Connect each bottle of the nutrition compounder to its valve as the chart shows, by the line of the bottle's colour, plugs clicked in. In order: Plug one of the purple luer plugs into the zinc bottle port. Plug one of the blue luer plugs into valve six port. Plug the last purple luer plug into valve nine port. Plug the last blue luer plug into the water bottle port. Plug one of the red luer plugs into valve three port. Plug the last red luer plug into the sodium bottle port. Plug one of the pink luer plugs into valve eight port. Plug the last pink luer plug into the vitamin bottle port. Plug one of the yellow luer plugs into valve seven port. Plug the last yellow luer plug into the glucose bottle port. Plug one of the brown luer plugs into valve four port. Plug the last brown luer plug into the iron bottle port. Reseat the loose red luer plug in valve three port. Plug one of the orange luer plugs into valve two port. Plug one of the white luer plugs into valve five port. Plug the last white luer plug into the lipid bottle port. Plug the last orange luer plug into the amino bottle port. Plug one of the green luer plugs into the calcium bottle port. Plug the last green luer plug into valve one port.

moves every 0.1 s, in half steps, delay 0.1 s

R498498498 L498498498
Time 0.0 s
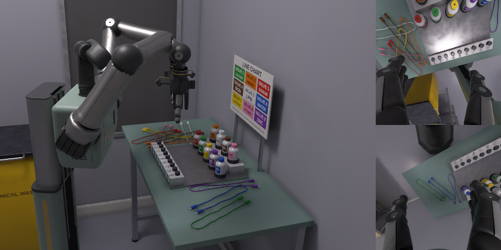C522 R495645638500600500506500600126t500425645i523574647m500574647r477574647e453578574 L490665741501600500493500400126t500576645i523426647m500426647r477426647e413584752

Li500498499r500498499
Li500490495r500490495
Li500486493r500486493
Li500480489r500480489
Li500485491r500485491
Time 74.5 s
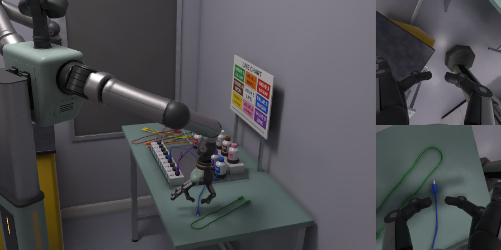C522 R516735614487597479401488504024t500478629i523602629m500520631r477602629e492625578 L338667773500600501574500432023t500521629i523400631m500481631r477400631e278560743

R500546488
R499532494
R500520498
R498510498500500500500
R498504500
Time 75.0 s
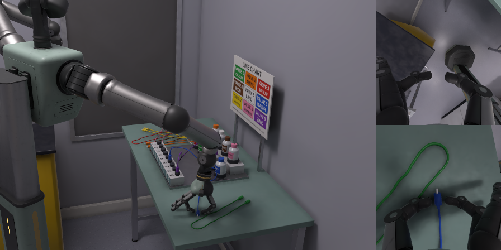C522 R516745612487597480401488505024t500478629i523602629m500520631r477602629e491630580 L338667773500600501574500432023t500521629i523400631m500481631r477400631e278560743

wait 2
R498500498t500501500
hold
R496500499
hold
R498502498
R498506498
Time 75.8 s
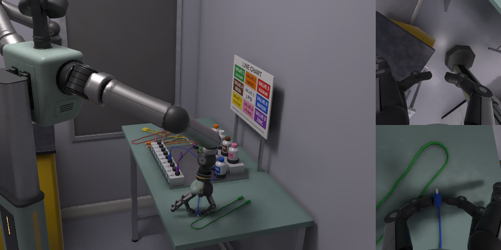C522 R516746612488597480401488505023t500479629i523602629m500520631r477602629e491630580 L338667773500600501574500432023t500521629i523400631m500481631r477400631e278560743

R498508498
R498498498500500500500
hold
R498500498500500502500
hold
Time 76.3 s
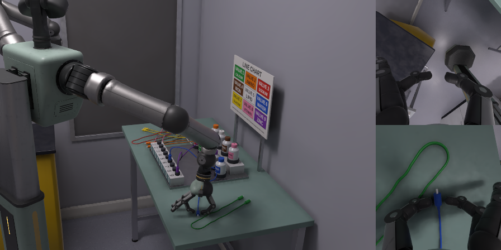C522 R516746612488597480401489505023t500479629i523602629m500520631r477602629e491630579 L338667773500600501574500432023t500521629i523400631m500481631r477400631e278560743

hold
hold
R495502497t500502500m500498500
R495504497t500505500m500495500
Rm500495500
Rm500495500
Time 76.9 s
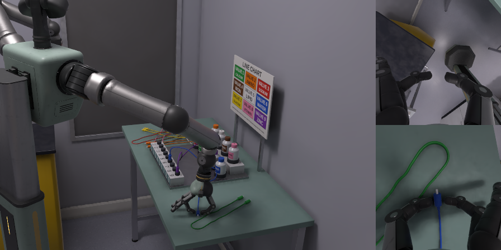C522 R516746612488597480401489505019t500480629i523602629m500517631r477602629e491630579 L338667773500600501574500432023t500521629i523400631m500481631r477400631e278560743

Rt500504500m500495500
Rm500495500
Rt500504500m500495500
Rt500504500m500495500
R497494496t500503499i500500501m500494497
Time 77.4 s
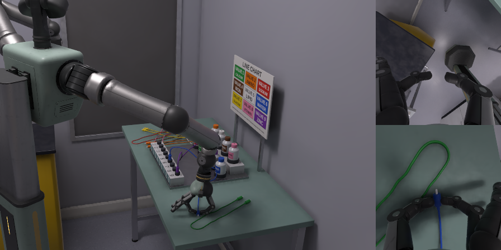C522 R516746612488597480401489505009t500484629i523602629m500511631r477602629e491630579 L338667773500600501574500432023t500521629i523400631m500481631r477400631e278560743

R497484496t500509495i500496503m500484490r500495504
R498466498t500516489i500494505m500475481r500494505
R498456500t500517488i500491507m500474480r500494505
R498468498t500516490i500494505m500476482r500494505
Rt500512493i500495503m500481487r500494505
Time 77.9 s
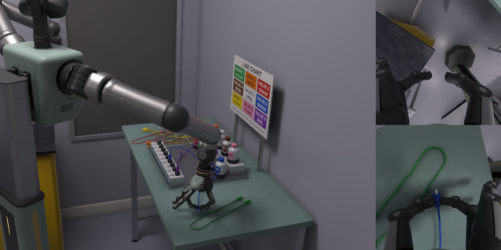C522 R516739612488597480401488505006t500485629i523591639m500509630r477596635e491627576 L338667773500600501574500432023t500521629i523400631m500481631r477400631e278560743

Rt500509495i500497502m500486491r500493505
Rt500508495m500487492r500493504
R500494502502500500500i500496502r500494504
R505466517512504498500i500497502r500494504
R512440534526510497500r500493504
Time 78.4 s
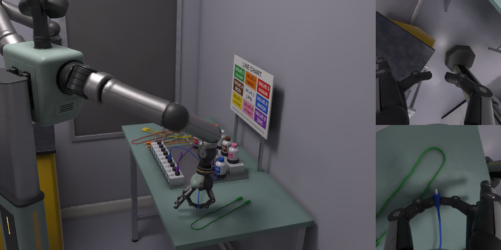C522 R517736614488598484401489506006t500485629i523586642m500509631r477587641e490625574 L338667773500600501574500432023t500521629i523400631m500481631r477400631e278560743

R521436561541514493500i500497501r500497502
R529446584549516491500t500509495i500499500m500486491
R535454595551516489500r500499500
R538460601551516487500t500511494i500497501m500483489r500501499
R539462605549518487500t500512493m500481487r500501499
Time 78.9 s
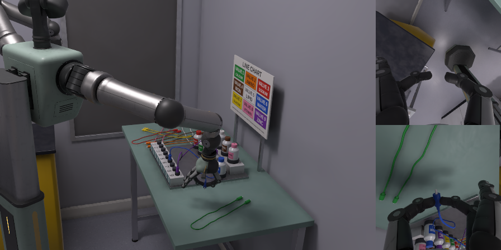C522 R524722634496597523401492515006t500485629i523585642m500509631r477583644e487619565 L338667773500600501574500432023t500521629i523400631m500481631r477400631e278560743

R539464605546518486500t500514491i500496502m500479484r500499500
R539468605546516484500t500515490i500496502m500476482r500497501
R537470605546516482500t500517489m500474480
R537472605546518482500r500496502
R539474607547520480500
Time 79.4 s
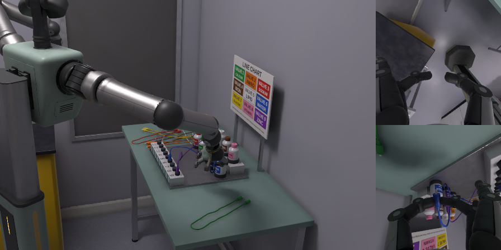C522 R537712667517576563404497529006t500485629i523579645m500509631r477580644e486621565 L338667773500600501574500432023t500521629i523400631m500481631r477400631e278560743

R539480607547520478500e510540535
R536486601547520478500
R528502578535516482500
R518522554522512486500
R509516529513506492500
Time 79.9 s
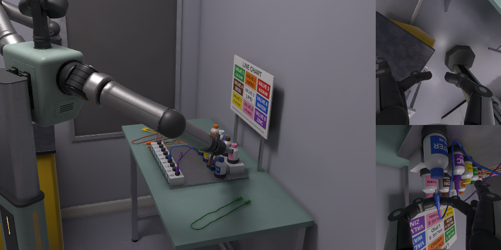C522 R546710691538547580410500543006t500486629i523578645m500509631r477578645e488634576 L338667773500600501574500432023t500521629i523400631m500481631r477400631e278560743

hold
Rt500515490i500499500m500476482r500499500
Rt500512493i500497501m500481487r500498501
Rt500508495i500496501m500486491r500497501
Ri500498501m500487492
R498504498506502497500i500501500r500500499
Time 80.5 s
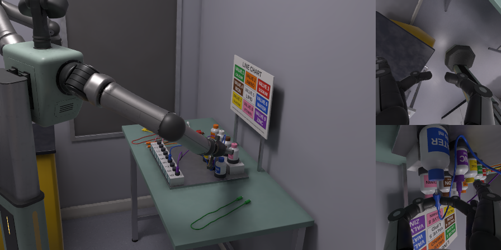C522 R546711692539544581410500544006t500485629i523576646m500509631r477576646e488636577 L338667773500600501574500432023t500521629i523400631m500481631r477400631e278560743

R493508495513502496500
R491512493515500495500m500485491r500502499
R493512493511500496500m500487492
R495514495506500497500
R498510498r500501500
